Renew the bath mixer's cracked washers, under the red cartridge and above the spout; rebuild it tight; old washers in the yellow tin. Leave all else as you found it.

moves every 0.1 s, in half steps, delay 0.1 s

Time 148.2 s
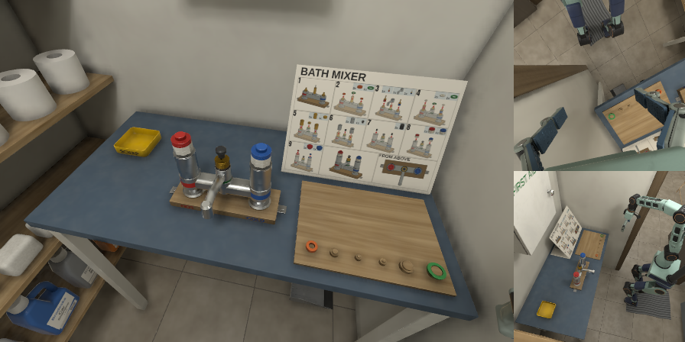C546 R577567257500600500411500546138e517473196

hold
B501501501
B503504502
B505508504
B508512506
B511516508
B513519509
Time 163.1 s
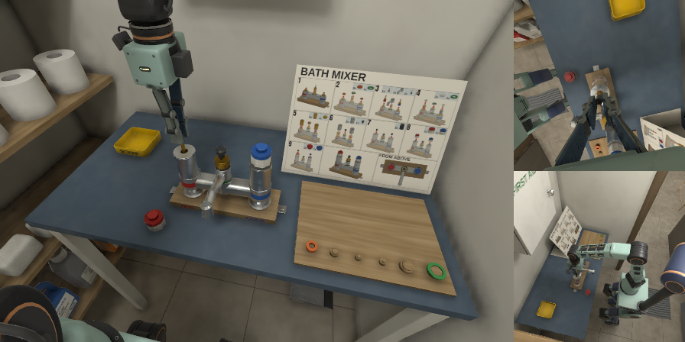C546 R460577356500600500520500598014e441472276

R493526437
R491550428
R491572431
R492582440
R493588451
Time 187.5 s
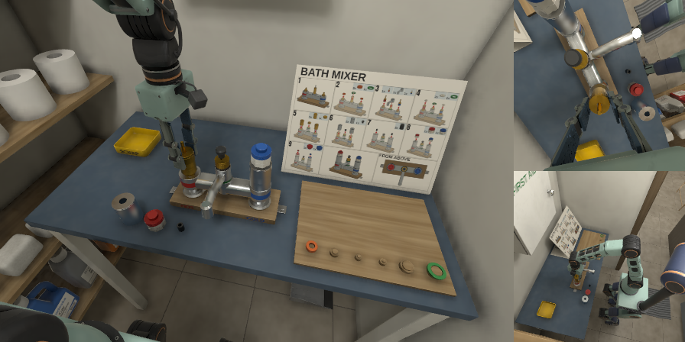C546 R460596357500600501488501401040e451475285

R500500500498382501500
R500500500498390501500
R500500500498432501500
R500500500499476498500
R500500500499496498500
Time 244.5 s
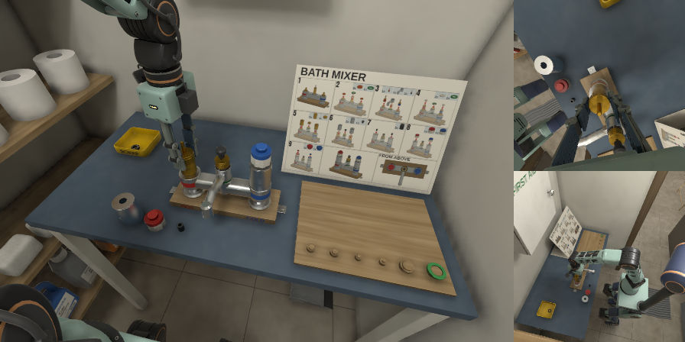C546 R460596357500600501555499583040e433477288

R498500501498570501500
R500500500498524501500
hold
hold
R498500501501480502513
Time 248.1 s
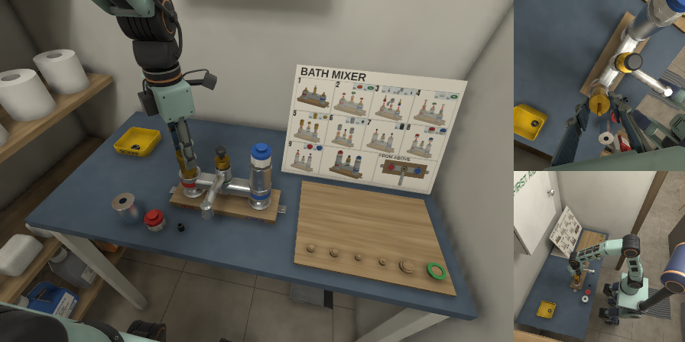C546 R459596357500600500558500419041e451475285

R500500500500508500500
R500500500500550500500
R500500500500596500500e482502503
R500500500500616500500
R500500500500620500500
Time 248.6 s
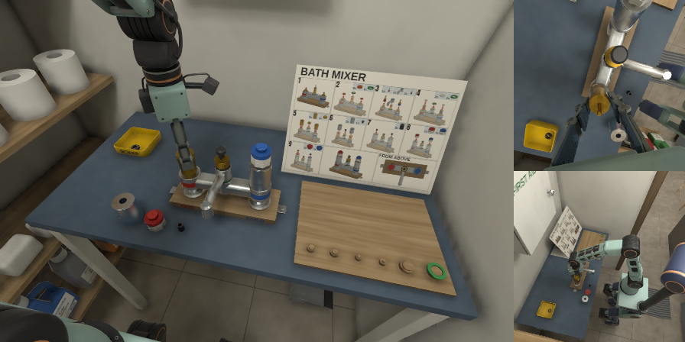C546 R460596357500600500515500401041e449475286

R500500500500620500500
R500500500502620499500
R500500500502620499500
R500500500502618499500
R500500500502622499500
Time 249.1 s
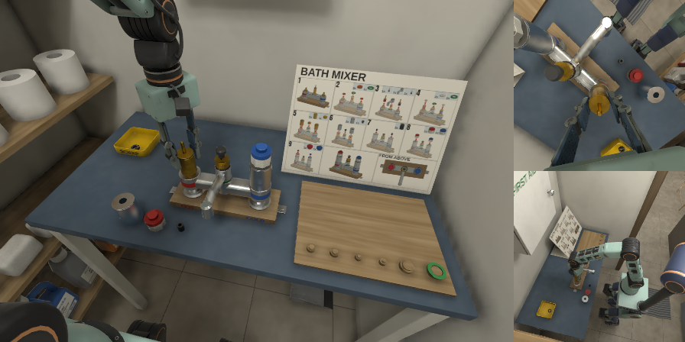C546 R460597357500600500417500444041e446476286

R500500500502620499500
R500500500500620497500e478502503
R500500500499618498500
R500500500499620498500
R500500500499618498500
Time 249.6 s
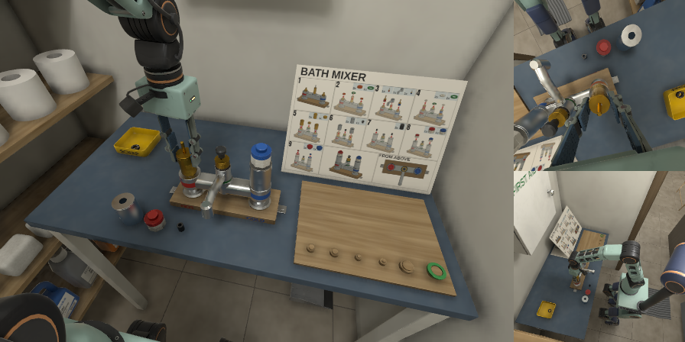C546 R460597357499600500414499550041e441476287

R500500500499620498500
R500500500499618498500
R500500500499620498500e471506508
R500500500497620500500
R500500500497622500500
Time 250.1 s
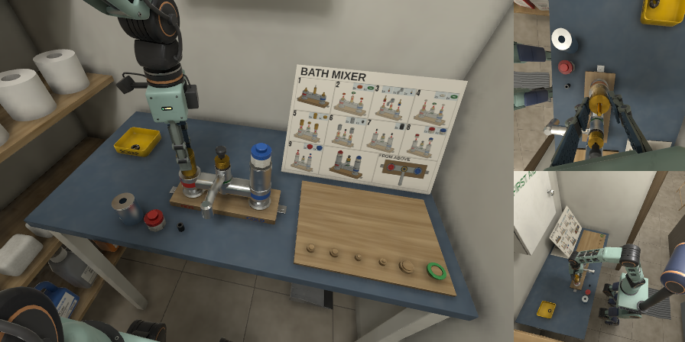C546 R460597357500600501508499600041e435477288

R500500500497610500500
R500500500497570500500
hold
R500500500498506501500
hold
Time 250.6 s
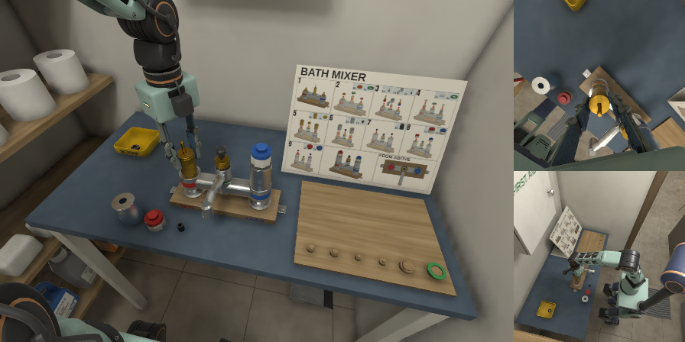C546 R460597357501600500566499576041e432478289

R500500500498506501500
R500500500498524501500
R500500500498544501500
R500500500498554501500
R500500500500552500500
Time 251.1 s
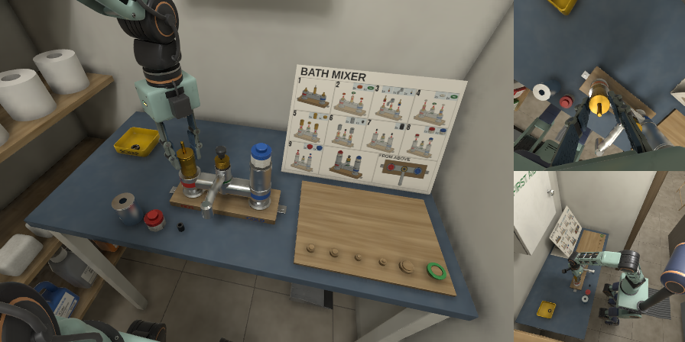C546 R460597357500600500580500560041e430479290

R500500500502534499500
hold
hold
R500498500500502500526
hold
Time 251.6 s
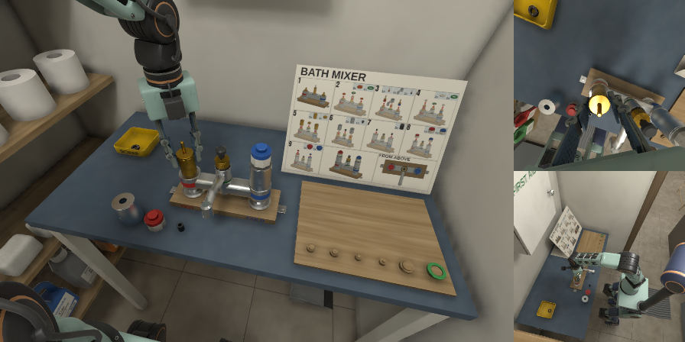C546 R460597357500600500590500544040e429479289

hold
R500496500
R500480500
R499460498
R496436498500496500500
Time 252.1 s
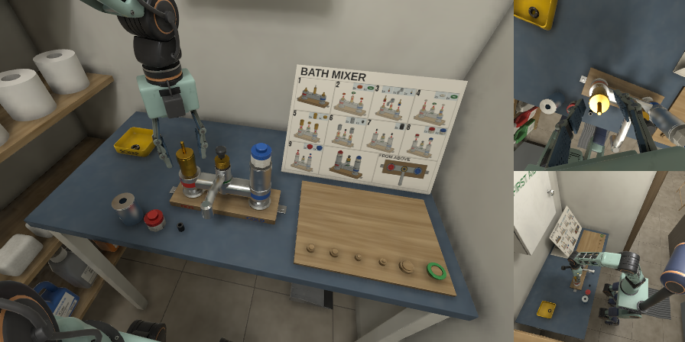C546 R460593357500600500590500543066e430477287

R491424494498490501500
R475430486498478501500
R457450477500468500500
R434482465500460500500
R419510457498454501500
